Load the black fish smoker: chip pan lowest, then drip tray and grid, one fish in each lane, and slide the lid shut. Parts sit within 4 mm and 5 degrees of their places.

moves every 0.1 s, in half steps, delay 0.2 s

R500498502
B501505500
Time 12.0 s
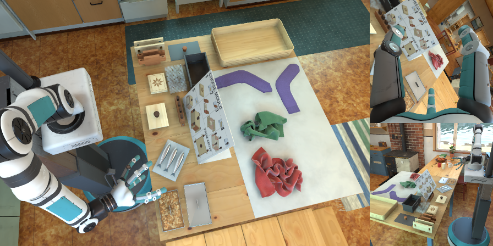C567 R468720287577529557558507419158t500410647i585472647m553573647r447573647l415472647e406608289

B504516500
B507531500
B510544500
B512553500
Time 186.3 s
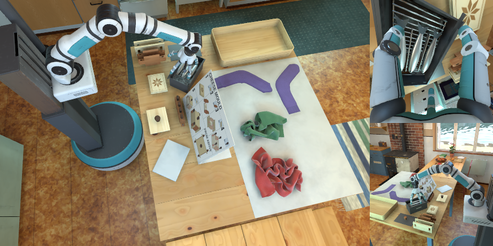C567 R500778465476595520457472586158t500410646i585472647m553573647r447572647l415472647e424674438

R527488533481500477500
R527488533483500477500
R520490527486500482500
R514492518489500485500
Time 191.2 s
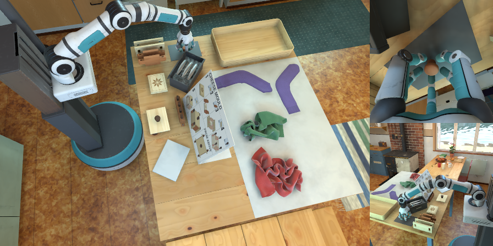C567 R504805515500600500480500598042t500471646i528491646m517523646r483523647l473491646e425697469

Rt500502500i499500500m499499500r501498500l501501500
Rt500505500i495501500m498496500r503496500l504502500
hold
Rt500505500i495502500m497496500r504496500l505501500
Rt500505500i495502500m497496500r504496500l505501500
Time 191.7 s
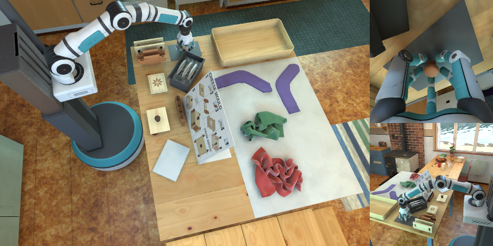C567 R504806515500600500480500598039t500473647i527491647m516523646r484522647l474492647e425697469

Rt500505500i495502500m497496500r503496500l505501500
Rt500505500i495502500m497496500r503495500l505502500
Rt500505500i495502500m497496500r503495500l505502500
Rt500505500i495502500m497496500r503495500l505502500
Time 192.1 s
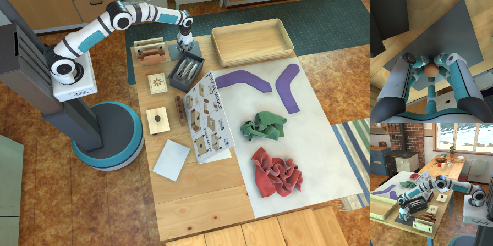C567 R504806515500600500480500598027t500479647i521493647m513518647r488517647l479493647e425697469

Rt500501500i495502500m497496500r501499499l505502500
Rt500501499i498500499m499499499r502497498l501500499
Rt500506496i492502495m495493495r506492494l508502495
Rt500512494i486505491m491488491r510486491l514504491
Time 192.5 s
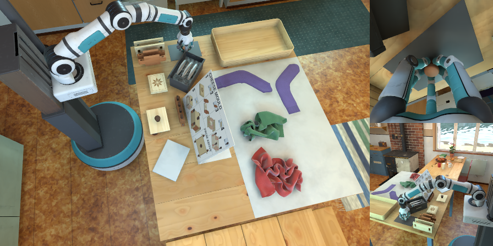C567 R504806515500600500480500598020t500482647i517495648m511515648r489515648l484495648e425697469

Rt500514493i482506489m489484489r513483488l518506489
hold
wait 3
R499494498
hold
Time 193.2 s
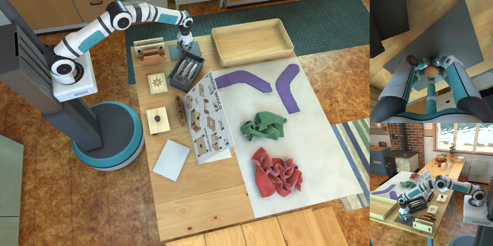C567 R504806515500600500480500598017t500484646i515495646m510514646r490513647l485495646e425697469

R499494498
hold
hold
R498480500
R498462501
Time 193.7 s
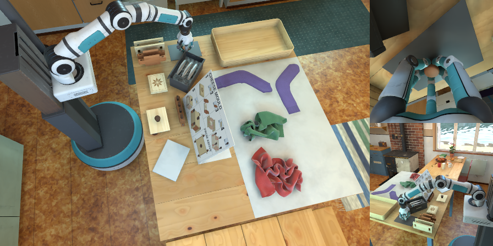C567 R504806515500600500480500598017t500484646i515495646m510514646r490513647l485495646e425697469

R497442503
R497426503
R497406503
R496396501500502500500
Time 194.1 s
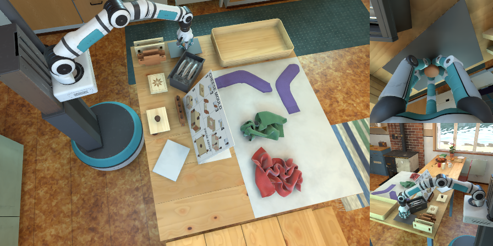C567 R504797516500600500480500598017t500484646i515495646m510514646r490513647l485495646e423693468

R489400493500514500500i483507489m488485489r512484489l516506490
R481416485500526500500
R478446472500532500500
R481474460500536502500
